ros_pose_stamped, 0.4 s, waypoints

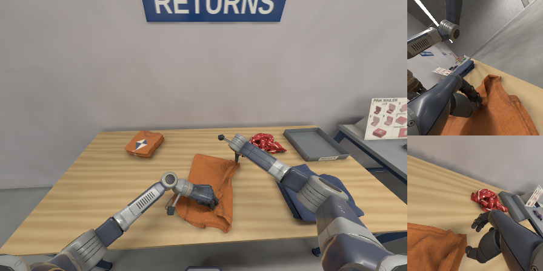R 636 -208 900, 1 0 -100, 78 -62 1, 42, tips 15 18 124, 24 75 125, 6 75 125, -10 40 66, -22 40 59. L 383 -39 855, -6 -42 -91, 13 90 -42, 0, tips 14 -41 124, 23 -47 124, 6 -51 125, -10 -43 56, -22 -42 51. Base. Head 0 40. Camera 119 0 1506, 76 0 -65, 0 -100 0
right_pose: {position: {x: 0.6356, y: -0.2076, z: 0.8996}, orientation: {x: 0.900, y: 0.436, z: 0.002, w: 0.003}}
right_gripper: {position: 0.0423}
right_thumb: {thumb_x: 0.0152, thumb_y: 0.0180, thumb_z: 0.1242}
right_index: {index_x: 0.0236, index_y: 0.0754, index_z: 0.1253}
right_middle: {middle_x: 0.0064, middle_y: 0.0750, middle_z: 0.1252}
right_ring: {ring_x: -0.0096, ring_y: 0.0401, ring_z: 0.0658}
right_little: {little_x: -0.0216, little_y: 0.0395, little_z: 0.0590}
left_pose: {position: {x: 0.3833, y: -0.0387, z: 0.8552}, orientation: {x: -0.071, y: -0.974, z: 0.215, w: 0.016}}
left_gripper: {position: 0.0000}
left_thumb: {thumb_x: 0.0139, thumb_y: -0.0409, thumb_z: 0.1238}
left_index: {index_x: 0.0233, index_y: -0.0472, index_z: 0.1245}
left_middle: {middle_x: 0.0056, middle_y: -0.0507, middle_z: 0.1252}
left_ring: {ring_x: -0.0100, ring_y: -0.0426, ring_z: 0.0558}
left_little: {little_x: -0.0219, little_y: -0.0419, little_z: 0.0507}
base: {forward: 0.0000, left: 0.0000, turn_left: 0.000}
head: {pan: -0.001, tilt: 0.701}

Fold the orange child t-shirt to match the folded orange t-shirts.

right_pose: {position: {x: 0.6309, y: -0.2098, z: 0.9023}, orientation: {x: 0.951, y: 0.310, z: 0.001, w: 0.003}}
right_gripper: {position: 0.0426}
right_thumb: {thumb_x: 0.0151, thumb_y: 0.0174, thumb_z: 0.1238}
right_index: {index_x: 0.0237, index_y: 0.0754, index_z: 0.1251}
right_middle: {middle_x: 0.0064, middle_y: 0.0757, middle_z: 0.1253}
right_ring: {ring_x: -0.0097, ring_y: 0.0400, ring_z: 0.0658}
right_little: {little_x: -0.0213, little_y: 0.0397, little_z: 0.0585}
left_pose: {position: {x: 0.3834, y: -0.0387, z: 0.8554}, orientation: {x: -0.071, y: -0.974, z: 0.216, w: 0.016}}
left_thumb: {thumb_x: 0.0213, thumb_y: -0.0798, thumb_z: 0.1005}
left_index: {index_x: 0.0178, index_y: -0.0305, index_z: 0.1154}
left_middle: {middle_x: 0.0046, middle_y: -0.0318, middle_z: 0.1128}
left_ring: {ring_x: -0.0101, ring_y: -0.0425, ring_z: 0.0558}
left_little: {little_x: -0.0215, little_y: -0.0419, little_z: 0.0506}
base: {forward: 0.0000, left: -0.0001, turn_left: 0.000}
